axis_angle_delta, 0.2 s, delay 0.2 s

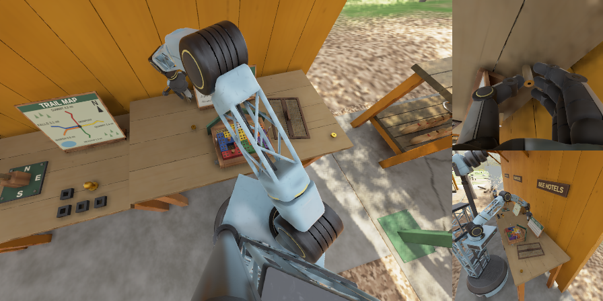R 568 688 55, 26 -7 -96, 42 90 5, 15, tips 0 -18 174, 30 19 177, 0 21 178, -30 19 177. Base. Camera -3 224 760, 39 14 -91, 34 -94 0

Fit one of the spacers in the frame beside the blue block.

position: 0.0 0.0 0.1; gripper: 0.0; thumb: 0.0 1.2 -0.5; index: 0.0 -0.5 -0.2; middle: 0.0 -0.8 -0.3; ring: 0.0 -0.5 -0.2
base: 0.0 0.0 0.0
